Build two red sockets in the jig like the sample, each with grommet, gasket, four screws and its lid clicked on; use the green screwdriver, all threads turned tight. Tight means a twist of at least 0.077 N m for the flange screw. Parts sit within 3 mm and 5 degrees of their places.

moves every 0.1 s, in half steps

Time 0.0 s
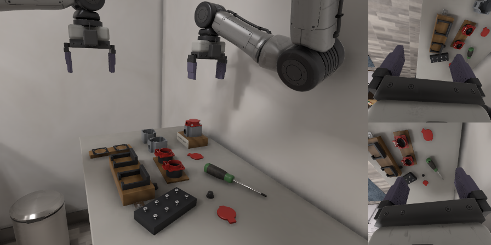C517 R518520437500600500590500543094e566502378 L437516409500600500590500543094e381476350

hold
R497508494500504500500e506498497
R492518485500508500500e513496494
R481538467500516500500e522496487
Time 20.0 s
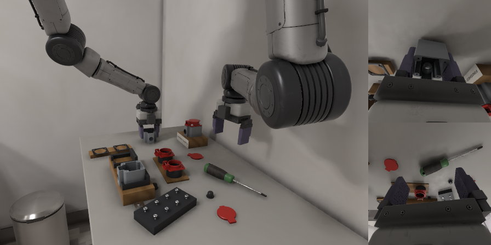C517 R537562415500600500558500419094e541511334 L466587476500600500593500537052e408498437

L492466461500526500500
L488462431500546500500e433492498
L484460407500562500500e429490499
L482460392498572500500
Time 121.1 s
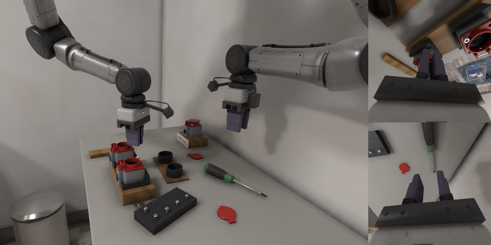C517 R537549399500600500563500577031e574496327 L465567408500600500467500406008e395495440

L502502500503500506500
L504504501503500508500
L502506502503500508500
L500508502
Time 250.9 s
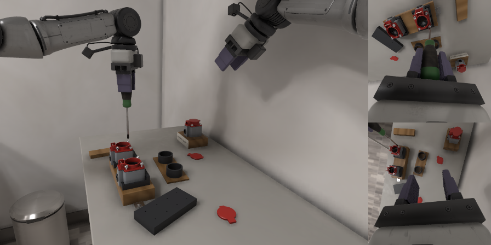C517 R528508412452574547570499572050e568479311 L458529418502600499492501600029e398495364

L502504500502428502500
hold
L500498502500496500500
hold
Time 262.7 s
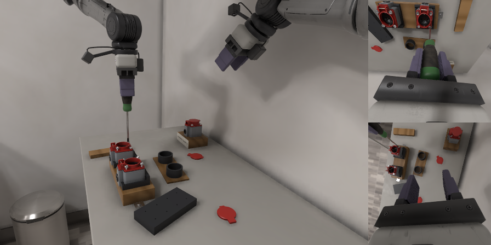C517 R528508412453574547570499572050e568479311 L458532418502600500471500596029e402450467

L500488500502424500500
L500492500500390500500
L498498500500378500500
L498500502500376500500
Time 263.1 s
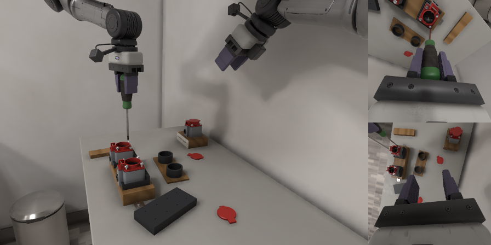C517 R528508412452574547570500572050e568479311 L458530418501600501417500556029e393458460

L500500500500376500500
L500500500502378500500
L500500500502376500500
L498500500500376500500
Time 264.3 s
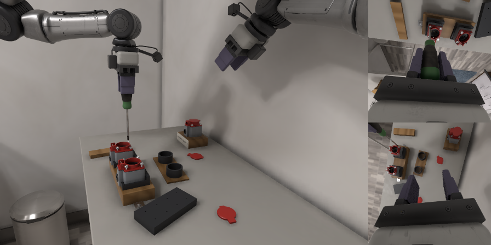C517 R528508412452574547570500572050e568479311 L458530418498600499550500413029e377483423

L502500498500376500500
L502500498500378500500
L500500500500378500500e508528418
L500500500502376500500
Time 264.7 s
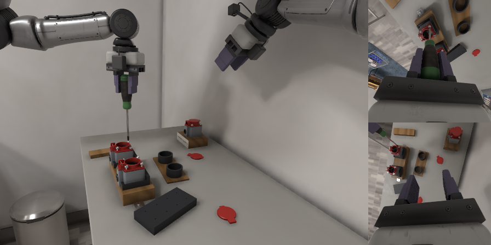C517 R528508412452574547570500572050e568479311 L458530418500600497599500485029e378490406

L502500500502376500500
L502500498500376500500e530520402
L502500500500378500500
L502500502500378500500
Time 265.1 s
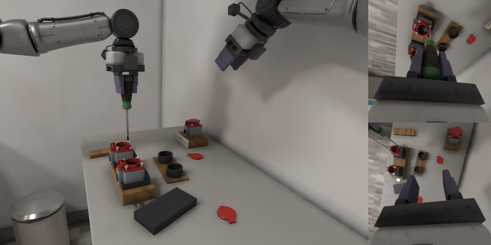C517 R528508412452574547570499572050e568479311 L458530418502600498573500568029e383494385

L502500500500378500500e557508398
L502500500500376502500
L502498502502376502500e574496402
L502500500502404500500
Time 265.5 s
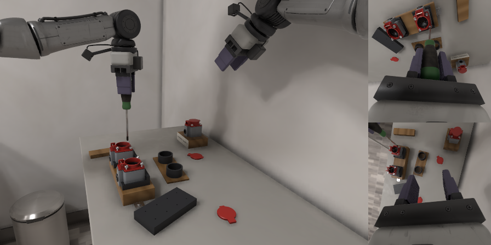C517 R528508412452574547570500572050e568479311 L458531418502600499504501600029e397495364

L502500502502452500500
L500498502
hold
hold
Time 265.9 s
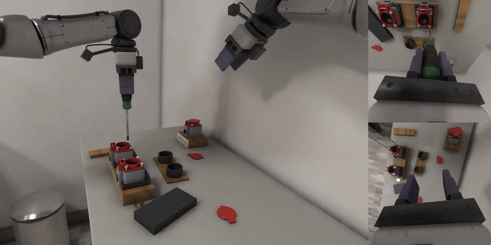C517 R528508412452574547570499572050e568479311 L458530418502600501471500596029e401494359

hold
L500510500500504500500
L500516500500514500500
L500512500500554500500e458506545
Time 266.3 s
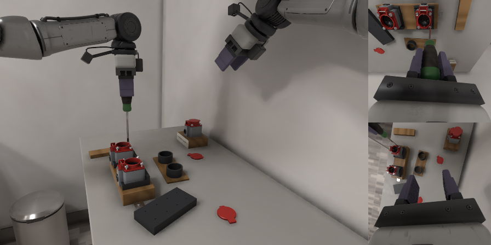C517 R528508412452574547570499572050e568479311 L458532418502600501475500597029e400494360

L502506500500598498500e433508581
L500506500500620498500
L500506498500624500500e433496603
L500506498502626500500
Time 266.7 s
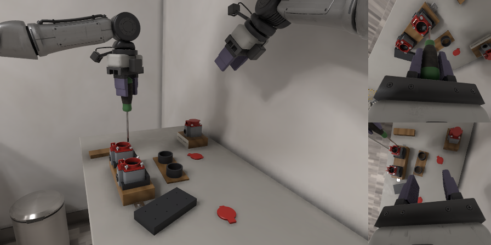C517 R528508412452574547570499572050e568479311 L458532418501600498559501580029e387495378

L500506498500626498500
L500506498500626500500e461482605
L500506498500626500500
L498506500500626500500
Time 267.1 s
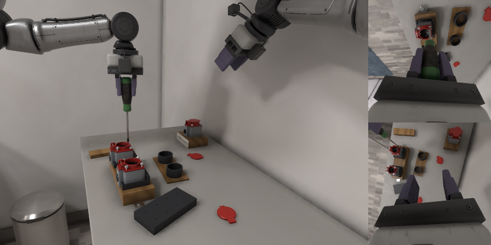C517 R528508412452574547570499572050e568479311 L458532418500600497600500504029e379492399

L498506500500626498500
L498506500500626500500
L500506500502626500500e497468587
L500506500502624500500
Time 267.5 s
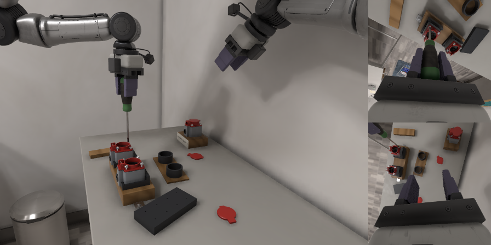C517 R528508412452574547570499572050e568479311 L458532418498600498573500432029e377486418

L498506500500626500500
L500506500500626500500
L500506500502626500500
L500506500502626500500
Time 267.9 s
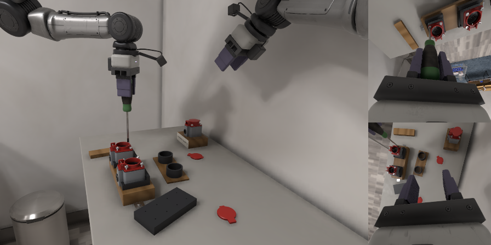C517 R528508412452574547570499572050e568479311 L458532418498600500492500400029e379479432

L500506502500624500500
L500506502500624500500e524460563
L500506500502626498500
L502506500502626498500
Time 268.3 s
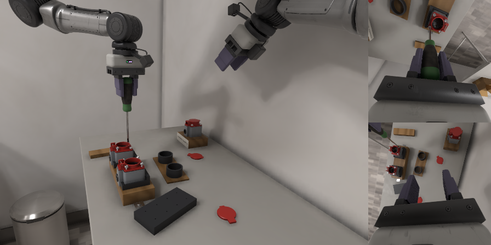C517 R528508412452574547570499572050e568479311 L458532418499600501412500453029e383471445

L502506500502626500500
L502506500502626500500
L502506500502626498500
L502506500500626498500
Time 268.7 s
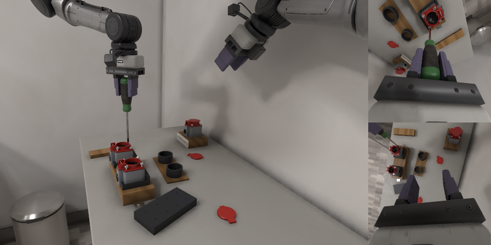C517 R528508412452574547570499572050e568479311 L458532418501600501408500540029e390462456

L502506498500626500500
L502506498502626500500e562448547
L502504498502616498500
L500498498500572498500
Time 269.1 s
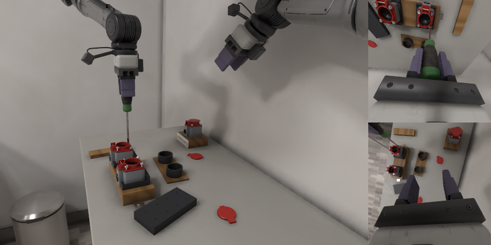C517 R528508412452574547570499572050e568479311 L458532418502600500468500595029e402451466

L500492500500516500500
L500488498500452500500
L500490500500404500500
L498496500500380500500
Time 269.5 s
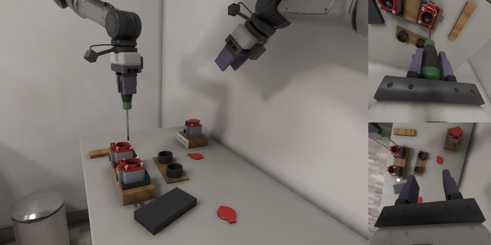C517 R528508412452574547570500572050e568479311 L458531418502600501432500573029e398453464

L500500502500376500500
L500500502500376500500
L498500500502376500500
L498500498502376500500
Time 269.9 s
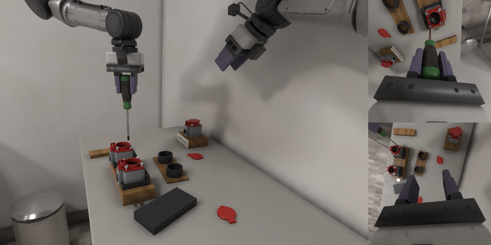C517 R528508412452574547570500572050e568479311 L458530418500600502400500492029e388464454

L498500498500376500500
L500500500500378500500
L500500500500378500500
L500502500500376500500
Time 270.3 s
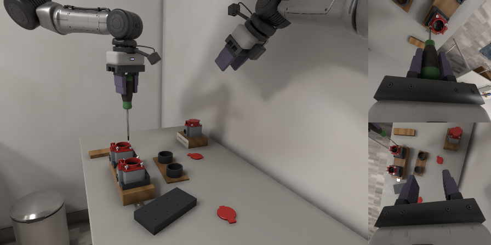C517 R528508412452574547570500572050e568479311 L458530418498600501443500418029e381473442

L498502498500376500500e481534444
L500500498500376500500
L500498500500376500500
L500500498500376500500
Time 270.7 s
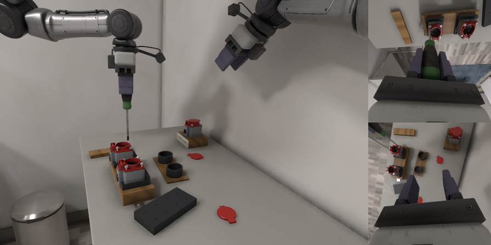C517 R528508412452574547570500572050e568479311 L457531418498600499530500405029e378480429

L500502498500378500500
L502500498500376500500
L502500500500376500500
L502500498502376500500e506528420
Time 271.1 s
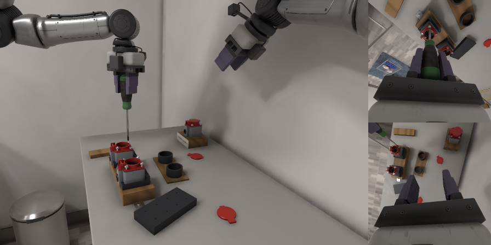C517 R528508412452574547570500572050e568479311 L458531418499600497593500464029e377487413

L502500498502378502500
L502500500500378500500
L502500500500376500500
L500500500500376500500e530520402
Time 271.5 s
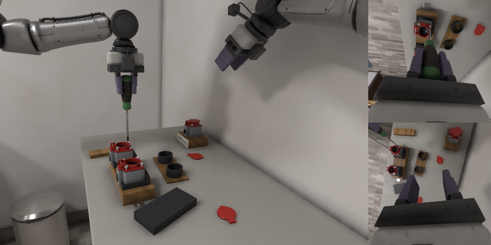C517 R528508412452574547570500572050e568479311 L458531418501600498586500550029e380493394

L502500500500378500500
L502500502500376500500
L502500500500376500500e559508398
L502500500502376502500
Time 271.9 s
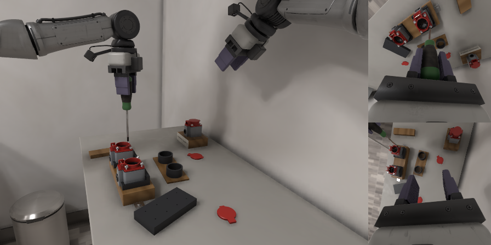C517 R528508412452574547570500572050e568479311 L458531418503600499514501599029e390495373

L502498502502386502500e569496411
L504498499500428500500
L502498502500472500500
hold
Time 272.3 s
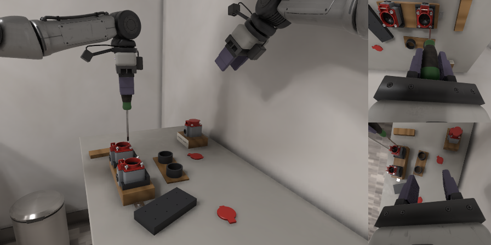C517 R528508412452574547570499572050e568479311 L458531418502600500470500596029e400495360

hold
hold
hold
L500510500502506500500
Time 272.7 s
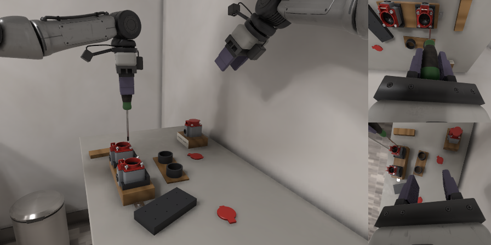C517 R528508412452574547570499572050e568479311 L458531418502600500471500596029e400495360

L500516500502518500500
L500512498500556500500
L500506500500598500500e435504581
L500506500500620498500
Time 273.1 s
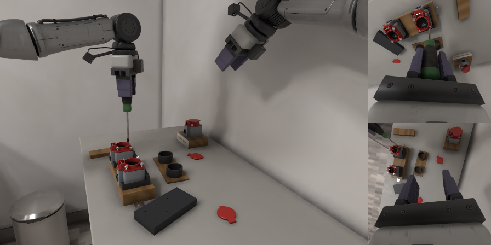C517 R528508412452574547570499572050e568479311 L458532418502600500509500600029e393495369

L500506498500624498500e433494607
L500506498502624500500
L500506498500626500500
L500506500500626500500e463480605
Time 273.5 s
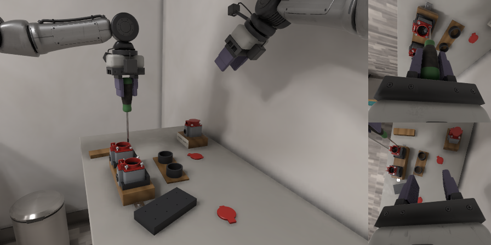C517 R528508412452574547570499572050e568479311 L458533418501600498589500546029e381494390

L500506500500626500500
L498506500500626498500
L498506498502626498500
L498506498502624500500
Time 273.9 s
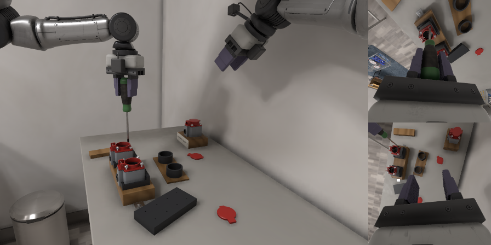C517 R528508412452574547570499572050e568479311 L458533417499600498591500459029e377488410

L500506500500624500500e501468587
L500506502500626500500
L500506502500626500500
L500506500502626500500
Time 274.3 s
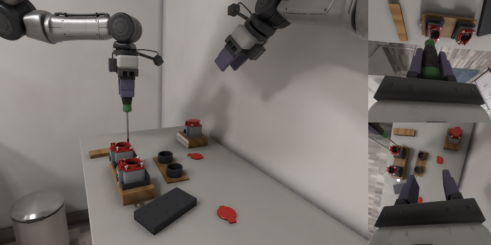C517 R528508412452574547570499572050e568479311 L458533418497600499525500403029e378482427

L500506500500626500500
L500506500500624498500
L500506500500624500500
L502506500500626500500e526460565
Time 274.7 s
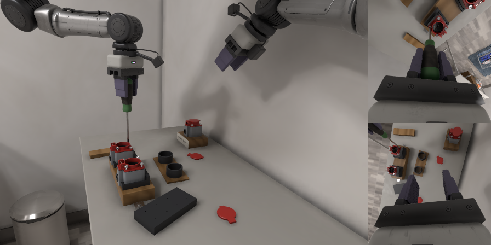C517 R528508412452574547570499572050e568479311 L458533418498600501440500420029e381475439

L502506500500626500500
L502506500500626498500
L502506498500626498500
L502506498500626500500
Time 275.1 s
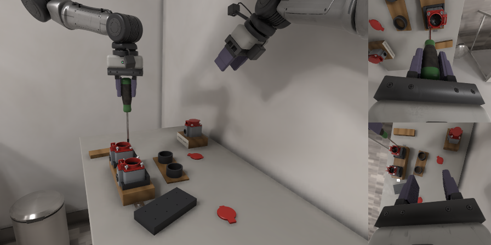C517 R528508413452574547570499572050e568479311 L458533418499600502400500497029e387466452

L502506498500624500500
L500506498500624498500
L500506498500626498500
L502506498500626500500e564446547
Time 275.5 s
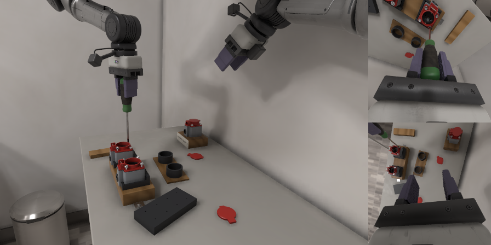C517 R528508413452574547570499572050e568479311 L458533418502600502435500576029e396456462

L502504498500616500500
L500498498500572500500
L500492498500516500500e490502498
L500488500500450500500e449536473
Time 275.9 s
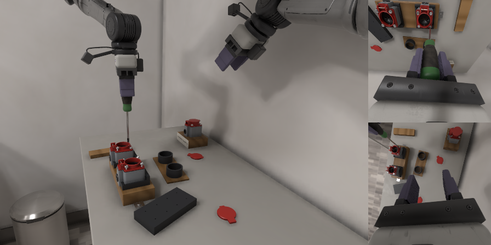C517 R528508412452574547570499572050e568479311 L458532418502600501466500594029e403450467

L498490500500404500500e437550459
L498496500502382500500
L500498500502378500500
L500500502500376500500
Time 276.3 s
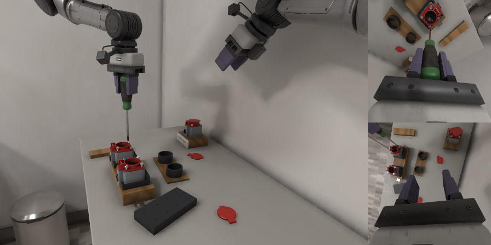C517 R528508412452574547570499572050e568479311 L458531418500600502407500537029e391461458

L498500502500376500500
L498500500500376500500
L500500498502376500500
L500502498502376500500
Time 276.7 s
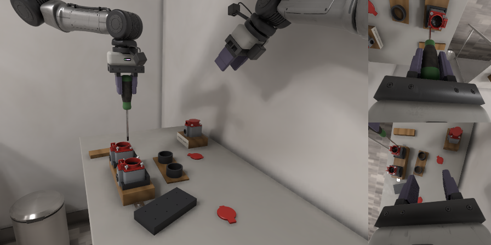C517 R528508412452574547570500572050e568479311 L458531418498600502413500450029e384470446

L500502500500376500500
L498500500500380500500e480534448
L500500500500382500500e486526458
L500500498502380500500
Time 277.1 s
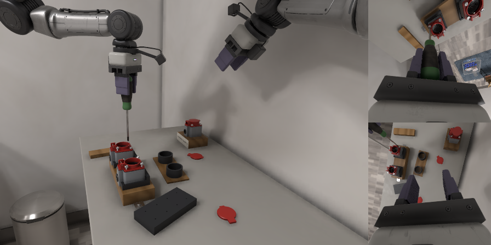C517 R528508412452574547570500572050e568479311 L458531418497600500472500404029e379477435

L500500498500378500500
L499500496500376500500
L502500500500376500500
L502500500502378500500e495530430
